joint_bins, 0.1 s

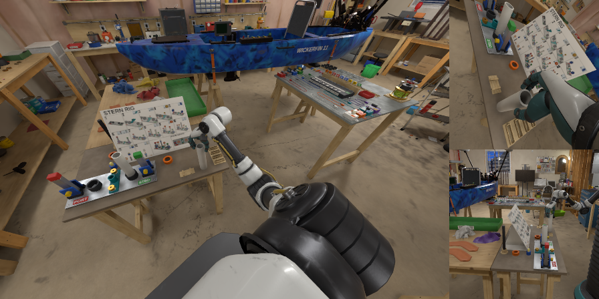R joints 21 25 106 39 -90 -13, 510 -301 1016, 0 0 -100, 90 43 0, 49, tips 15 15 125, 23 79 126, 6 79 125, -10 40 66, -21 39 59. Torso joints 444. Base. Head -41 47. Camera 52 -57 1546, 51 -45 -73, -66 -75 0

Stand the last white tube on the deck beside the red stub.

128 128 128 128 128 128 110 128 130 128 128 126 128 128 126 128 128 128 128 128 128 128 128 128 128 128 128 128
